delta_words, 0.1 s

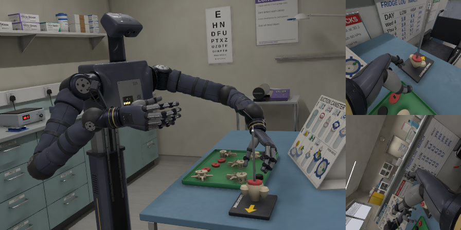R -28 138 1010, 90 -17 40, 42 9 -90, 96, tips 15 -12 123, 21 106 124, 4 106 125, -13 107 122, -28 104 102. L 251 397 1160, -45 83 -33, -60 0 80, 65, tips 15 -8 125, 24 -88 126, 6 -88 126, -10 -40 66, -21 -39 59. Camera 492, -1 17 99, 100 7 0

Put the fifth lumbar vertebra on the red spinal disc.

R right 0 L left 1 down 2 away 23 tipnear 2 cw 13 tipleft 3 close 3t500499500i500501500m500502500r500499500l500500500
